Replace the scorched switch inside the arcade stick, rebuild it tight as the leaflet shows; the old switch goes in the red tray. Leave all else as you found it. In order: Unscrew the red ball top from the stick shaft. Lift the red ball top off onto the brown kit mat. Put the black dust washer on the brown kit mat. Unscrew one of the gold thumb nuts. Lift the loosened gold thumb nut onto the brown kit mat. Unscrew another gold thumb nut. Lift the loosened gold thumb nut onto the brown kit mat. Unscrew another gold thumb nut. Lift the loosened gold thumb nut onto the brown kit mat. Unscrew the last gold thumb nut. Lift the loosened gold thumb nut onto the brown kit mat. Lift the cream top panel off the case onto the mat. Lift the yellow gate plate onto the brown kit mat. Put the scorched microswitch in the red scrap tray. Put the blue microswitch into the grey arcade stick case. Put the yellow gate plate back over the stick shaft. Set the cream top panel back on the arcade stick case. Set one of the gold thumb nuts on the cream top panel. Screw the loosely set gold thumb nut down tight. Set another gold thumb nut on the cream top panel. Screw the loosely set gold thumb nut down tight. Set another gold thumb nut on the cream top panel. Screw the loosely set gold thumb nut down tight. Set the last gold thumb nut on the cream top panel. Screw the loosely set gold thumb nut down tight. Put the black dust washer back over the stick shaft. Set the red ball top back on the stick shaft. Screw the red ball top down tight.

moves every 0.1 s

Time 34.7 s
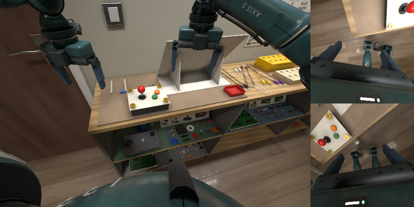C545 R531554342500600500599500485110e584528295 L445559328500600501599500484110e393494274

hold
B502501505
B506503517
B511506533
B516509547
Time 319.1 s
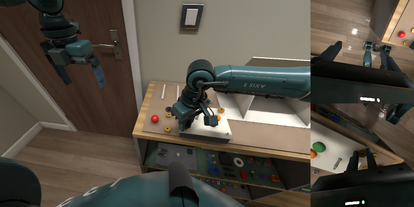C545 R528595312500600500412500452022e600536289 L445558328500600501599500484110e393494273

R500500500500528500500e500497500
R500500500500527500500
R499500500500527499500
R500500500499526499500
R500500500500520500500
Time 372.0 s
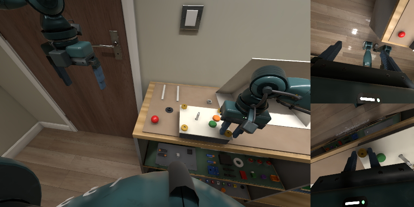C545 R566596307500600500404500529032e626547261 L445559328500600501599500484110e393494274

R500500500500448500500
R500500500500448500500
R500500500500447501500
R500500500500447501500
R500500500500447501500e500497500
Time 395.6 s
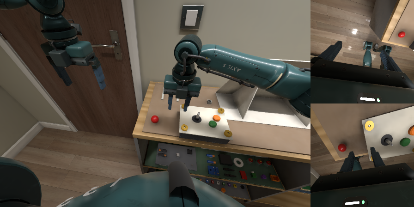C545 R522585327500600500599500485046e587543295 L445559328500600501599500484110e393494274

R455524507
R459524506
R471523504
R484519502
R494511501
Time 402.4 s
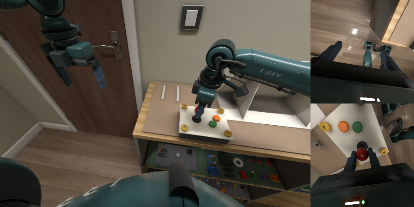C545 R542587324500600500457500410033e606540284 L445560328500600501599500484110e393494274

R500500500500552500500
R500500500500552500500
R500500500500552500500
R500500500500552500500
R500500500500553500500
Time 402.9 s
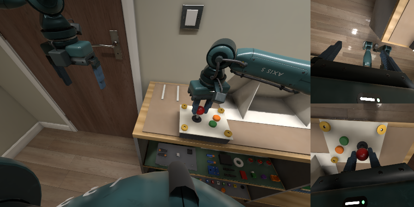C545 R542586324500600500400500498033e606539284 L445559328500600501599500484110e393494274

R499500500500552500500
R499500500499552500500e500497500
R499500501499553500500
R500500501500552500500
R500500500500552500500
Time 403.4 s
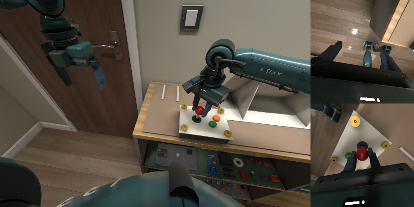C545 R542587324500600500444500583033e606538284 L445560328500600501599500484110e393494274

R500500500500552500500
R500500500500549500500
R500500500500530500500
R500500500500510500500
hold
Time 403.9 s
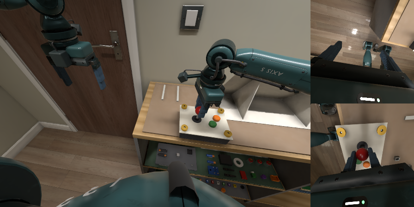C545 R542587324500600500497500600033e606538284 L445560328500600501599500484110e393494274

hold
R499500500500500500514
R499500500500501500508
hold
hold
R501500500500496500500
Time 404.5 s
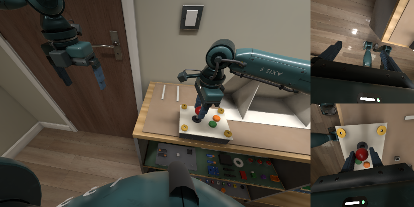C545 R542587324500600500498500600041e606538284 L445560328500600501599500484110e393494274

R501500500500477500500e501497499
R500500500500457500500
R500500500500449500500
R500500500501448501500
R500500500500448501500
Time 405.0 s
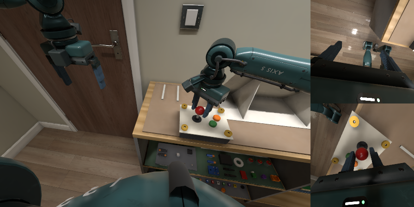C545 R542586324500600500439500579041e606538284 L445559328500600501599500484110e393494274

R500500500500447500500
R500500500500447500500
R500500500500447501500
R500500500500448501500
R500500500501448500500e500499500
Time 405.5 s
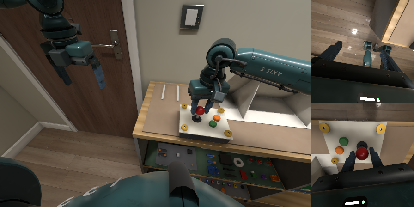C545 R542586324500600499402500481041e606539284 L445559328500600501599500484110e393494274

R500500500501447500500
R500500500500447500500
R501501500500448500500
R500500500500448501500
R500500500500447501500
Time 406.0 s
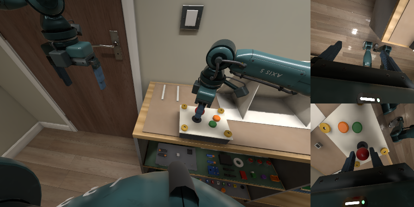C545 R542587324500600500464500407041e606540284 L445560328500600501599500484110e393494274

R500500500500447500500
R500500500500448500500
R500500500500448500500
R500500500500447500500
R500500500500447500500e499497500
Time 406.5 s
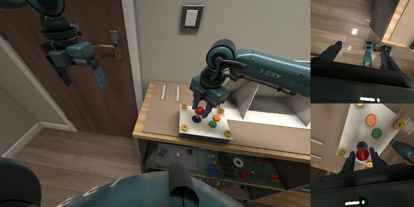C545 R543587324500600500559500420041e606541284 L445559328500600501599500484110e393494274

R500500500500447501500
R500500500500447501500
R500500500500448500500
R500500500500448500500
R500500500500447500500
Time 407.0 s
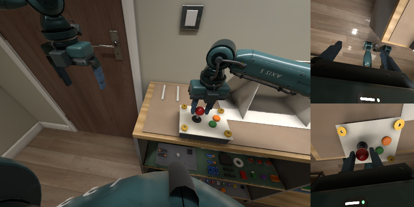C545 R543587324500600500600500507041e606541284 L445559328500600501599500484110e393494274

R500500500500451500500
R500500500500470500500
R500500501500490500500
hold
R500500500500500500489
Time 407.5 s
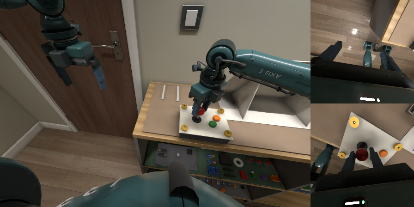C545 R542587325500600500585500552041e606541284 L445559328500600501599500484110e393494274

hold
hold
hold
R500500500500504500500
R500500500500523500495
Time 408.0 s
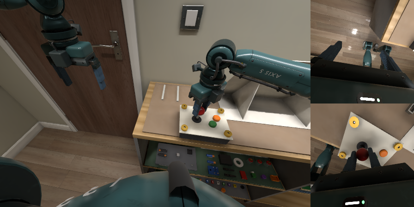C545 R542587325500600500587500550033e606541284 L445559328500600501599500484110e393494274

R500500500500542500500
R500500500500550500500
R500500500500552500500e501497500
R500500500500553500500
R500500500500553500500
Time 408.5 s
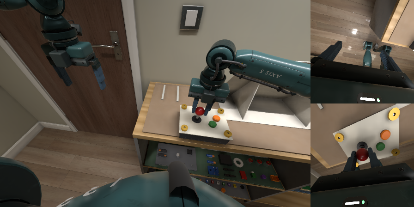C545 R543587325500600500592500462033e606541284 L445560328500600501599500484110e393494274

R500500500500553500500
R500500500500553500500
R500500500500552500500
R500500500500552500500e500496500 Le500501500
R499500501500553499500
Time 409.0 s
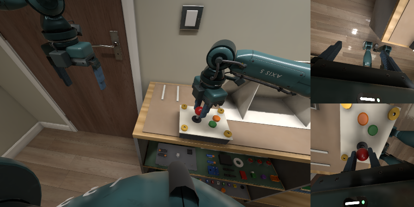C545 R543587324500600500517500402033e606540284 L445560328500600501599500484110e393495274

R499500501500553499500
R500500500501553500500
R500500500501553500500
R500500501500553500500
R500500501500552499500
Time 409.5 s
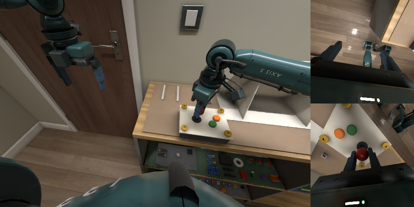C545 R542587324500600499426499433033e606540284 L445559328500600501599500484110e393495274

R500500501501552499500
R500500500501553499500e501496499
R501500500500553500500
R501500500500552500500
R500500500500552499500
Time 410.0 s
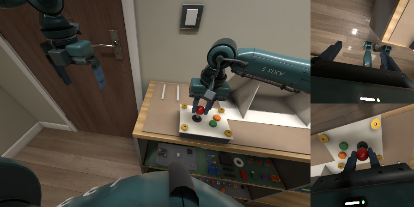C545 R543586324499600500404499527033e607538284 L445559328500600501599500484110e393494273

R500500500500553499500
R500500500499553499500
R500500500499553500500
R500500500500552500500
R500500500500549500500e501495499
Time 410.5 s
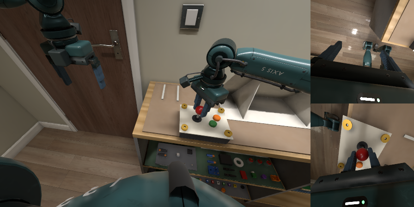C545 R543586325500600500471500596033e606538284 L445559328500600501599500484110e393494274

R500500500500531500500
hold
R500500500500501500500
hold
hold
R500500500500500500514
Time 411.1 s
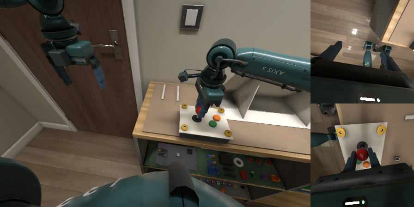C545 R543587324500600500498500600033e606537284 L445559328500600501599500484110e393494274

R500500500500500500508
hold
hold
R500500500500496500500
R500500500500478500500
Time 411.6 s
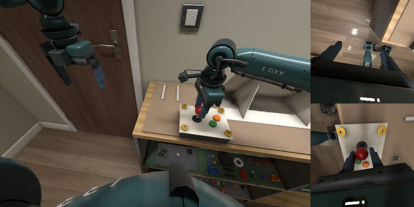C545 R543587324500600500491500600041e606537284 L445559328500600501599500484110e393494274

R500500500500458500500
R500500500500449500500
R500500500500447501500
R500500500500447501500
R500500500500448500500
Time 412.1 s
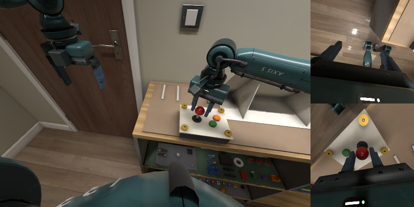C545 R543587324500600500418500557041e606538284 L445559328500600501599500484110e393494274

R500500500501448500500
R500500500500447501500
R500500500500447500500
R500500500500447500500e500499500
R500500500500448501500
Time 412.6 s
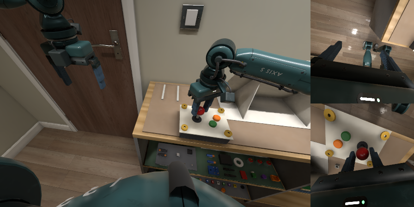C545 R543587324500600500412500452041e606539284 L445559328500600501599500484110e393494274

R501500501500448501500
R500500500500447500500
R500500500500447500500
R500500500500447501500
R500500500500448501500
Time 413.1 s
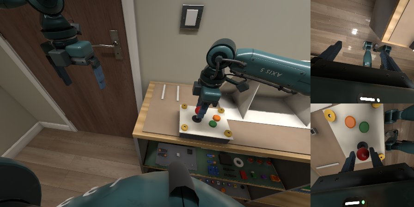C545 R543587325500600500494500400041e606540284 L445559328500600501599500484110e393494274

R500500500500448501500e501497499
R500500500500447500500
R500500500501447500500
R500501500500447501500
R500500500500448501500
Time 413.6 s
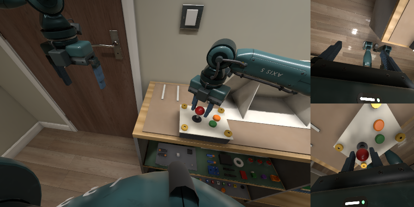C545 R543587325500600500581500441041e606540284 L445559328500600501599500484110e393494274

R500500500500448500500
R500500500500447500500
R500500500500447500500
R500500500500448500500
R500500500500451500500
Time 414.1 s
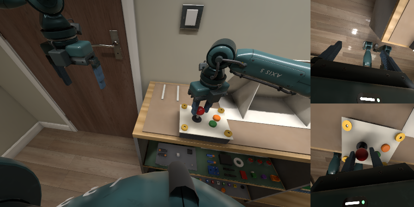C545 R543587325500600500593500536041e606541284 L445559328500600501599500484110e393494274

R500500500500470500500
R500500500500490500500
hold
R500500500500500500489
hold
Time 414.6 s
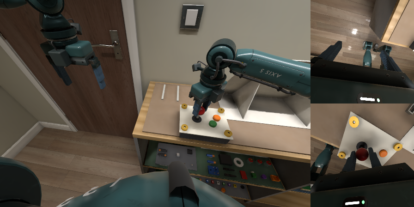C545 R543587325500600500585500552033e606541284 L445559328500600501599500484110e393494274

hold
hold
R500500500500504500500
R500500500500522500495
R500500500500542500500e501497500
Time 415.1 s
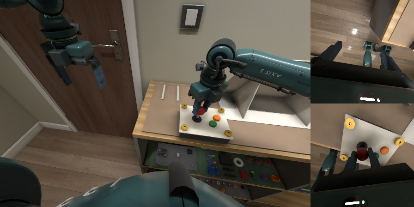C545 R543587325500600500595500531033e606541284 L445559328500600501599500484110e393494274

R500500500500551500500
R500500500500552500500
R500500500500553500500
R500500501500553500500
R500500501500553500500
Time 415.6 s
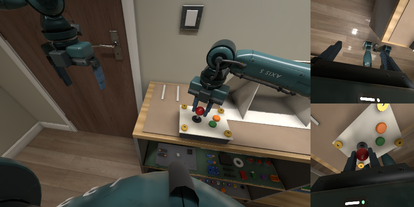C545 R543587325500600499577500436033e606541284 L445560328500600501599500484110e393495274

R500500500500553499500
R500500500500552499500e500496500 Le500501500
R500500500501552500500
R500500501501553500500
R500500501501553500500
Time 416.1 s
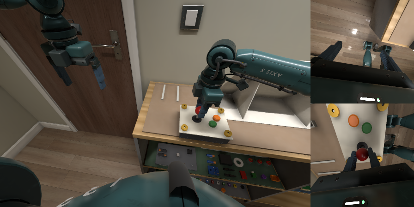C545 R543587324500600499487499401033e606540284 L445559328500600501599500484110e393495274

R500500501501553499500
R500500501501553499500
R500500502501553499500
R500500502501553499500e500497500
R501500501501552499500
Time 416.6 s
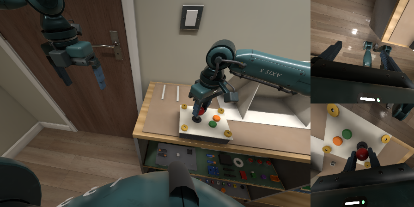C545 R542587324499600499409499458033e606540284 L445560328500600501599500484110e393495274

R501500501501552499500
R501500501500553499500
R501500501500553499500
R501500500500553498500e501495499
R501500500500553498500
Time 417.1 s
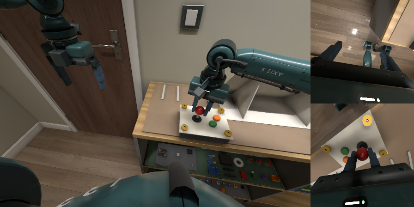C545 R543586325499600500416499554033e607538284 L445559328500600501599500484110e393494274

R501500500500553499500
R501500500500552499500
R500500500500552499500
R500500500499549499500
R500500500499530500500
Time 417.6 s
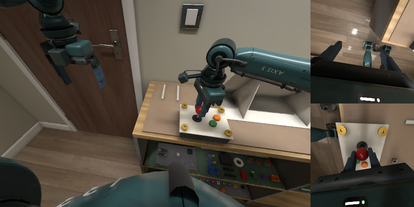C545 R543586325500600500494500600033e606537284 L445559328500600501599500484110e393494273

R500500500500510500500
hold
hold
R500500500500500500514
R500500500500500500508
hold
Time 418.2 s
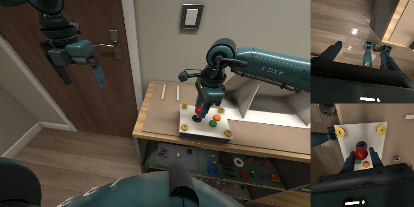C545 R543586325500600500498500600041e606537284 L445559328500600501599500484110e393494274

hold
R500500500500496500500
R500500500500478501500
R500500500500458501500
R500500500500449500500
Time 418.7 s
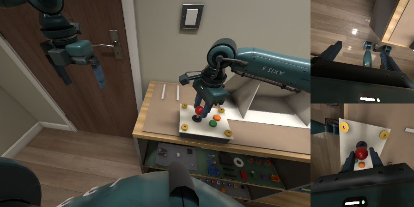C545 R543586325500600500474500597041e606538284 L445559328500600501599500484110e393494274

R500500500500448500500
R500500500500447501500e500499500
R500500500500447501500
R500500500501448500500
R500501500501448500500
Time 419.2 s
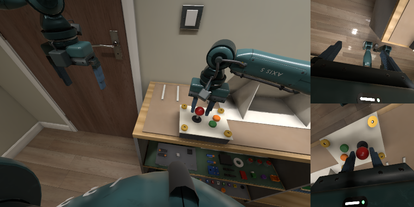C545 R543587325500600500402500521041e606539284 L445559328500600501599500484110e393495274

R500500500500447500500
R500500500500447500500
R500500500500448501500
R500500500500448501500
R500500500500447500500
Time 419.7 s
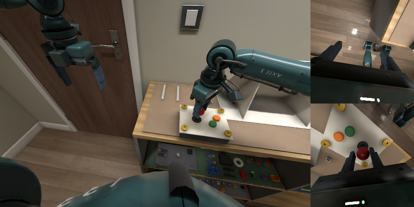C545 R543587325500600500423500436041e606540284 L445559328500600501599500484110e393495274

R500500500500447500500
R500500500500447501500e501498499
R500500500500448501500
R500500500500448500500
R500500500500447500500
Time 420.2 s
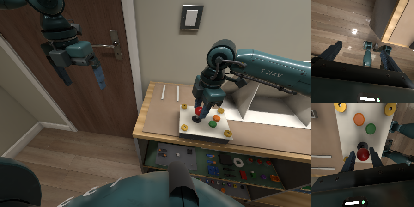C545 R543587325500600500523500403041e606540284 L445559328500600501599500484110e393495274

R500500500500447500500
R500500500500448500500
R500500500500448501500
R500500500500447501500
R500500500500447500500
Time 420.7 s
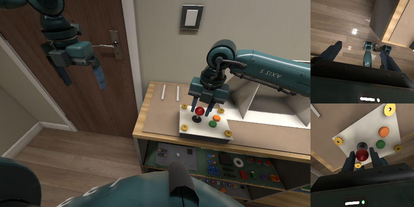C545 R543587325500600500595500468041e606541284 L445559328500600501599500484110e393495274

R500500500500448500500
R500500500500448500500
R501500500500451500500
R500500500500469500500
hold
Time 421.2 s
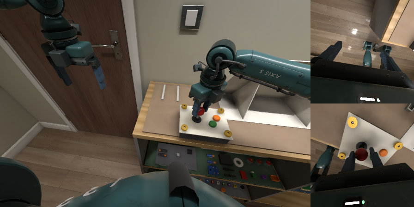C545 R543587325500600500587500549041e606542284 L445559328500600501599500484110e393495274

hold
R500500500500500500482
hold
hold
hold
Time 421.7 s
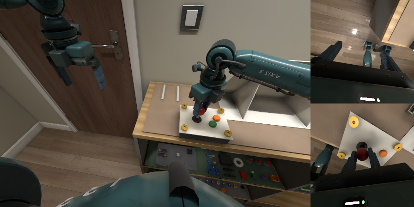C545 R543587325500600500585500552032e606542284 L445559328500600501599500484110e393495274

hold
hold
R500500500500523500500e501497500
R500500500500547500500
R500500500500554500500
R500500501500554500500
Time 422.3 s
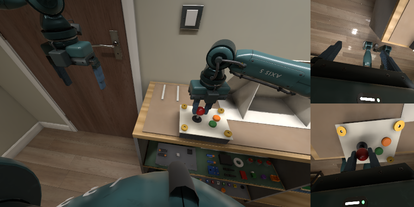C545 R543587325500600499600500499032e606541284 L445559328500600501599500484110e393495274

R500500501500555500500
R500500501501555499500
R500500500501554499500e501496499
R500500500501554500500
R500500501501555500500
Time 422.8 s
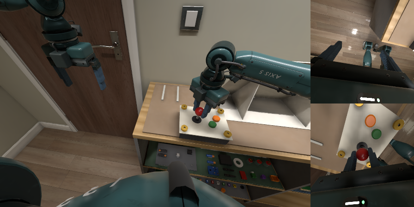C545 R543588324500600499541499409032e606541284 L445560328500600501599500484110e393495274

R500500501500555500500
R500500501501554500500
R500500501501554499500
R500500502501555499500e500497500 Le500500499
R500500502501555499500
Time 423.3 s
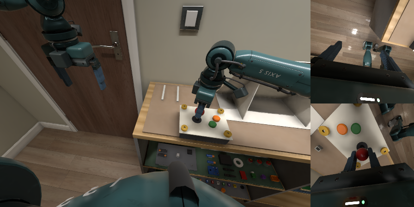C545 R543588324500600498450498413032e606541284 L445560328500600501599500484110e393495274

R500500502502555499500
R501500502502553499500
R501500502501543499500
R501500502501533499500
R502500502501529498500
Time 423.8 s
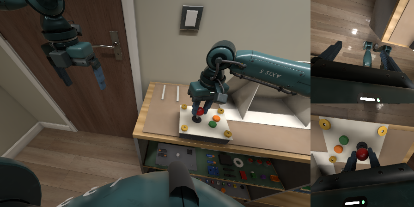C545 R542588324499600499401499487032e606540284 L445560328500600501599500484110e393495274

R502500501501528498500
R502500501501527498500e501496499
R502500501501526498500
R502500501500521499500
R500500500500494501500 L500500500
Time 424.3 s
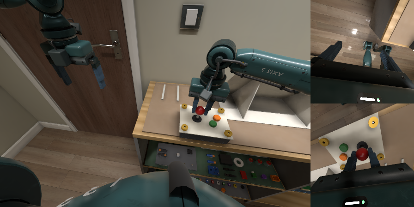C545 R543587325499600500403499525032e606539284 L445559328500600501599500484110e393494273

hold
hold
hold
hold
R499500500500509500500
R499500500500516500500
